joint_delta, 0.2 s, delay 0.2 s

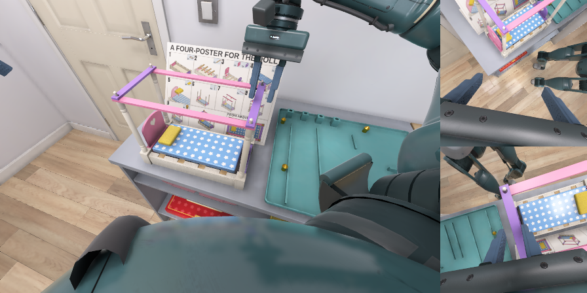R joints 114 67 -94 109 -56 102 -84, 359 -268 279, -21 25 -95, 75 67 1, 30. L joints 113 45 -88 82 -55 93 130, 487 180 353, -3 -44 -90, -100 7 0, 110. Torso joints 390. Base. Head -27 49. Camera 99 -34 494, 58 -29 -76, -45 -89 0

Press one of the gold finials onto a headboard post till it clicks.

R511581507545491475642500 B500500500 E501500
